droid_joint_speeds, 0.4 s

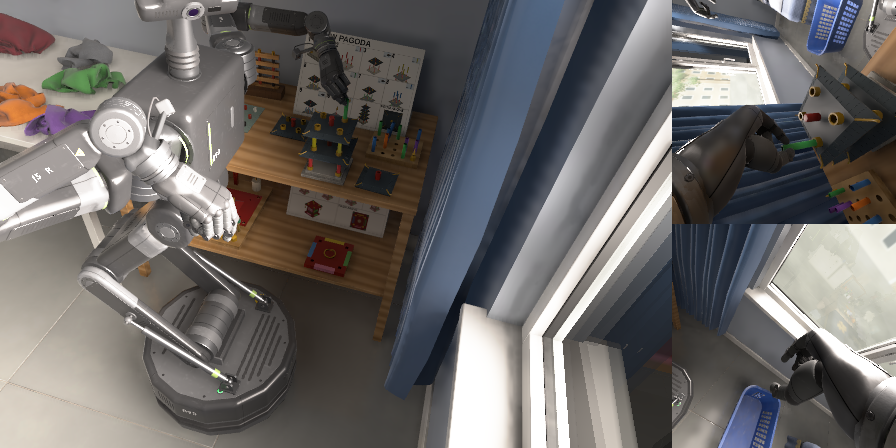R joints 76 119 -23 141 120 -81 30, 206 -336 1161, 1 0 -100, 100 8 1, 23, tips 15 20 125, 15 73 125, 7 44 74, -10 40 66, -22 39 59. L joints 96 125 -93 123 133 -60 -117, 269 429 999, 66 1 -75, -2 100 0, 0, tips 16 -37 124, 16 -59 125, 6 -44 67, -10 -41 60, -22 -40 54. Torso joints 281. Base. Camera 500 -852 1757, -12 70 -70, 97 24 8

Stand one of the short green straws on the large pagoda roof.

[0.00, 0.00, 0.00, 0.00, 0.00, 0.00, 0.00, 0.76, 0.000, 0.000, 0.000, 0.000, 0.000, 0.000, 0.000, 0.000, 0.000, 0.000, 0.000, 0.000, 0.000, 0.000, 0.000, 0.00, 0.00, -0.04, 0.00, -0.01, 0.03, -0.03, 0.99, 0.000, 0.013, 0.003, -0.001, -0.012, 0.003, 0.000, 0.000, 0.000, 0.000, 0.000, 0.000, 0.000, 0.000, 0.000, 0.000, 0.000, 0.000, 0.000]
